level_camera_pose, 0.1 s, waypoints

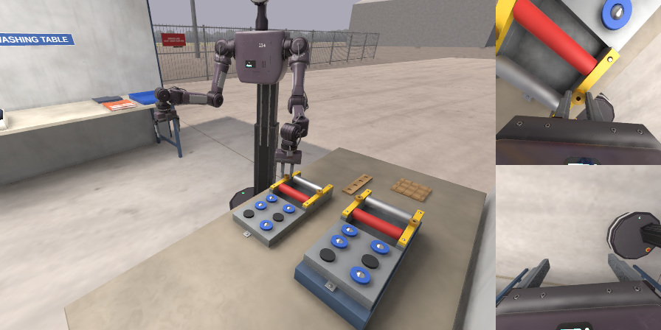R -448 453 1220, 0 100 0, 69 0 72, 110. L 174 539 890, 0 100 0, -98 0 22, 25. Base. Camera 619, 0 48 88, 100 0 0
R388613555500600500569500572110 L544635472500600500402500522025 B500500500

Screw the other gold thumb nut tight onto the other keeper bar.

R388613555500600500570500571110 L544635472500600500403500523036 B499500500
